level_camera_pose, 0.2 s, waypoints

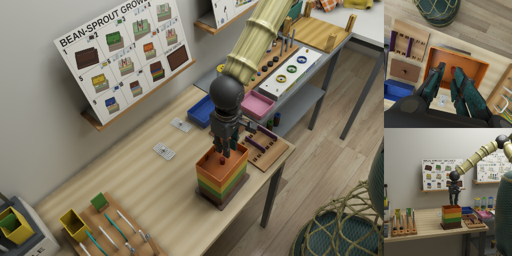R 41 752 538, 0 100 0, -66 0 -75, 24. Base. Camera 1767, -6 77 63, 100 8 0
R510688384500600500434500425024 B500500500

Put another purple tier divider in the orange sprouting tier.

R518687392500600500433500426014
